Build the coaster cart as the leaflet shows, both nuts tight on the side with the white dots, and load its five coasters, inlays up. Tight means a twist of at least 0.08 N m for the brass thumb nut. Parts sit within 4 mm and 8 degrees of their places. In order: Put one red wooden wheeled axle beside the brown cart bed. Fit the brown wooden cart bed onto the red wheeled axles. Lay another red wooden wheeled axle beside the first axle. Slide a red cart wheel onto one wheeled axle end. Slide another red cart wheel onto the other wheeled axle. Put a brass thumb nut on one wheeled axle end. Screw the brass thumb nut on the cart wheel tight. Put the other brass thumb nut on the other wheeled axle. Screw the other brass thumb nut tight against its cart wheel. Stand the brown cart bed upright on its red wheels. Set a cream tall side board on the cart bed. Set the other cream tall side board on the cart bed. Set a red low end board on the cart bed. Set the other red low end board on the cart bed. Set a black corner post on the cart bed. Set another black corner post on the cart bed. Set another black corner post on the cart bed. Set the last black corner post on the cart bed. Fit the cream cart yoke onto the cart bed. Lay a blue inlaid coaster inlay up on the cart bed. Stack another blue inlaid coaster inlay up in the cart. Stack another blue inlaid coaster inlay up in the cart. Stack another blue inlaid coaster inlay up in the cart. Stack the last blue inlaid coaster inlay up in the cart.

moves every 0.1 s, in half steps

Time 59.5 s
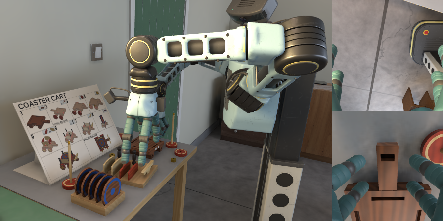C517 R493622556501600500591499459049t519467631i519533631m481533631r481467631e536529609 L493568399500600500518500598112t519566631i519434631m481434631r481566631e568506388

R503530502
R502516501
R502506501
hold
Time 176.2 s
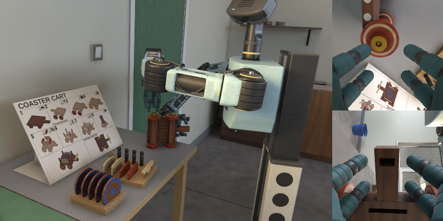C517 R525615561534506406501400494043t519470631i519529631m481530631r481470631e558556624 L489584543500600500530500405036t519526631i519473631m481474631r481526631e498537467

R503500499494512498500
R504500501491518499500
R504500501491520499500
R504500501
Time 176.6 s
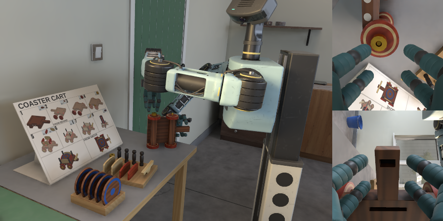C517 R525615562528502404500400498043t519470631i519529631m481530631r481470631e561557625 L489584543500600500530500405036t519526631i519473631m481474631r481526631e498537467

hold
hold
hold
Rt499512500i500489501m500489501r500512500
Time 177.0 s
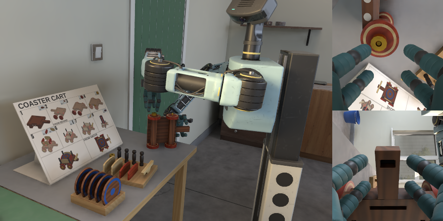C517 R525615562523500403500400500043t519470631i519529631m481530631r481470631e562557626 L489584543500600500530500405036t519526631i519473631m481474631r481526631e498537467

hold
Rt500512500i500488500m500488500r500513500 L502498497
Rt500504499i500495499m500494499r500506499
Rt500512495i500481492m500482492r500518492
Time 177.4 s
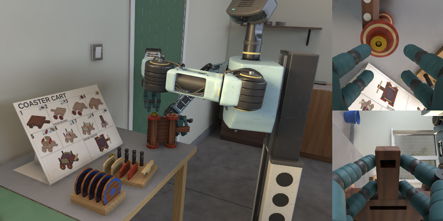C517 R525615562523500403500400500023t519481631i519520631m481520631r481481632e562557626 L489584543500600500530500405036t519526631i519473631m481474631r481526631e498537467

Rt500523489i500467482m500467482r500533482
Rt500528484i500459473m500459473r500540473
Ri500460474m500460474
hold
Rt500526486
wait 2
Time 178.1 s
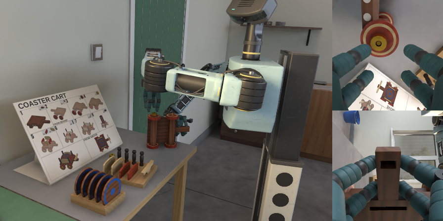C517 R525615562523500403500400500019t518483630i519518630m481518631r481483630e562557626 L489584543500600500530500405036t519526631i519473631m481474631r481526631e498537467

L502502497500472500500t500497499i500503499m500504499r500496499
L502502497500442500500t500494498i500509498m500509497r500490497
L504502498500408500500t500498499i500502499m500503499r500497499
L507502497500386500500t500501501i500499501m500498501r500502501
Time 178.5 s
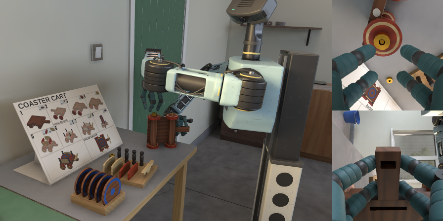C517 R525615562523500403500400500019t518483630i519518630m481518631r481483630e562557626 L489585543500600500555500417027t519522630i519479630m481480630r481520630e498537467

L512510496500372500500
L515518496500368500500m500497501
L518524495502372501500r500502500
L519526496501380503500
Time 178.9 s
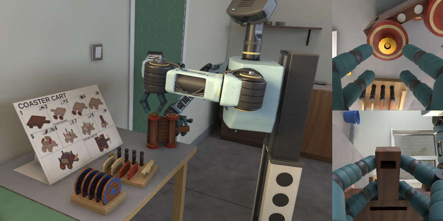C517 R525615562523500403500400500019t518483630i519518630m481518631r481483630e562557626 L491588543500600500599500488033t519524631i519475631m481476631r481524631e498538467

L518524498500398500500e499518497
L516518498500420500500
L510510499500450500500
hold
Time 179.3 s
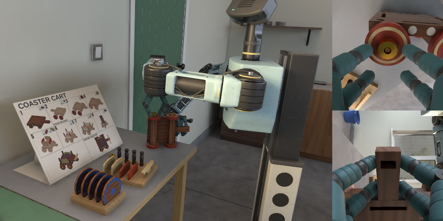C517 R525615562523500403500400500019t518483630i519518630m481518631r481483630e562557626 L493591543500600500595500530033t519524631i519475631m481476631r481525631e498540467

hold
L502500497
hold
Lt500493500i500506500m500506500r500494500
Lt500497499i500503499m500503499r500498499
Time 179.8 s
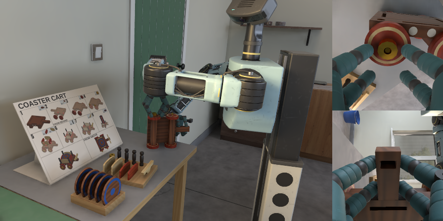C517 R525615562523500403500400500019t518483630i519518630m481518631r481483630e562557626 L493591543500600500594500533028t519521631i519477631m481478631r481522631e498540467

Lt500492498i500512497m500512497r500488497
Lt500495500i500505500m500505500r500495500
Lr500497501
Lt500502501i500497501m500502502r500498502
L501500498500502500500r500497501
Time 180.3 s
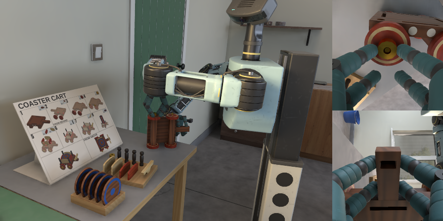C517 R525615562523500403500400500019t518483630i519518630m481518631r481483630e562557626 L493591543500600500594500533021t519518632i519481631m481484631r481517631e498540467

L499502497500510500500t500492497i500511496m500509497r500491497
L498504496500522500500t500484494i500522491m500518491r500482491
L496506495500534500500t500480492i500528487m500524487r500477487
L495506497500544500500m500518490r500483490
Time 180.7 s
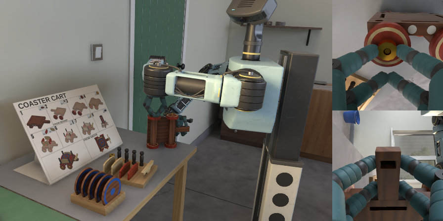C517 R525615562523500403500400500019t518483630i519518631m481518631r481483630e562557626 L493592543500600500597500522016t519516630i519483630m481495627r481506627e498540467

L492506497500554500500m500515492
L492506497500560500500
L489504498500564500500
L491504499500562500500
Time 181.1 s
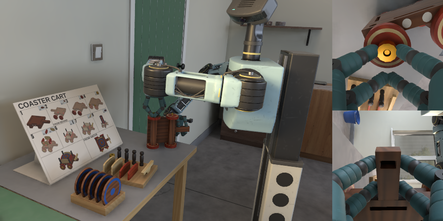C517 R525615562523500403500400500019t518483630i519518630m481518631r481483630e562557626 L491592543500600500599500489016t519515630i519483630m481495627r481506627e498540466

L494504498500546500500
hold
hold
hold
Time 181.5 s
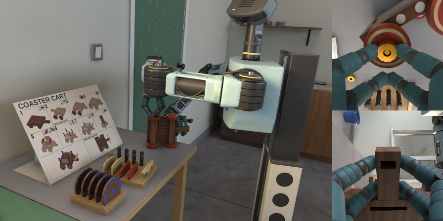C517 R525615562523500403500400500019t518483630i519518631m481518631r481483630e562557626 L490592543500600501595500470016t519515630i519483630m481495627r481506627e498541466

hold
L501506498500506500500t499481492i500529486m500516491r500484491
L498508499500514500500i500529485m500517490r500483490
L496508499500530500500
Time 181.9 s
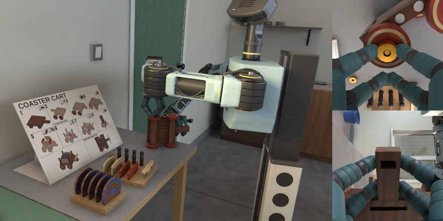C517 R525615562523500403500400500019t518483630i519518631m481518631r481483630e562557626 L490592543500600501594500465016t519515630i519483630m481495627r481506627e498541466

L494510501499546502500
L493510503499560502500i501529485
L492510504497566501500
L493508503497548501500
